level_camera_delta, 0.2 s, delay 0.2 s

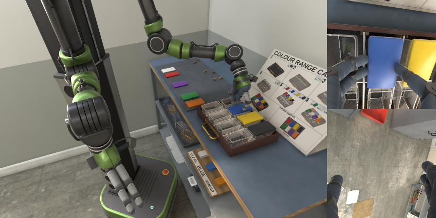R -140 469 262, 33 83 -45, 50 -56 -67, 126, tips 0 -75 146, 12 74 147, -12 74 147. L 314 561 726, 4 99 -13, 30 -14 -94, 42, tips 0 30 145, 12 -29 146, -12 -30 146. Base. Camera 643, -5 60 79, 100 9 0

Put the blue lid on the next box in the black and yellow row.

R500500500i500500500m500500500 L500484500500500500510t500505500i500495500m500495500 B500500500
